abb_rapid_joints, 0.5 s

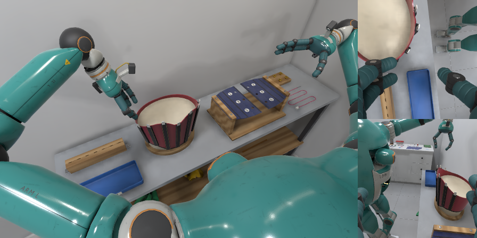R joints 46 61 12 72 143 -115 25, 400 -346 413, -22 96 -16, 97 24 10, 126, tips 0 -75 146, 12 74 147, -12 74 147. L joints 100 80 -64 103 -57 90 -130, 428 213 359, -6 -32 -94, -100 1 6, 52, tips 0 35 145, 12 -34 147, -12 -34 146. Torso joints 469. Base. Camera -42 191 804, 64 -17 -75, -31 -95 -4
T_ROB_R: MoveAbsJ [45.8,61.2,12.2,72.3,143.4,-115.1,25.5], vmax, fine, tool0;
T_ROB_R: g_MoveTo 126.1;
T_ROB_R: Set_thumb [0.0,-74.9,145.6];
T_ROB_R: Set_index [11.5,73.6,146.7];
T_ROB_R: Set_middle [-11.5,73.6,146.7];
T_ROB_L: MoveAbsJ [100.2,80.1,-64.4,102.9,-57.4,89.9,-130.5], vmax, fine, tool0;
T_ROB_L: g_MoveTo 52.3;
T_ROB_L: Set_thumb [0.0,35.2,145.1];
T_ROB_L: Set_index [11.5,-34.3,147.0];
T_ROB_L: Set_middle [-11.5,-34.0,146.5];
Set_torso [469.5];
Set_base [0.0,0.0,0.0];

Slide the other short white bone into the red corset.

T_ROB_L: MoveAbsJ [100.5,80.0,-64.1,102.6,-57.0,90.4,-130.3], vmax, fine, tool0;
T_ROB_L: g_MoveTo 52.7;
T_ROB_L: Set_thumb [0.0,34.7,145.5];
T_ROB_L: Set_index [11.5,-34.9,146.4];
T_ROB_L: Set_middle [-11.5,-34.2,146.4];
Set_base [0.1,0.2,0.0];
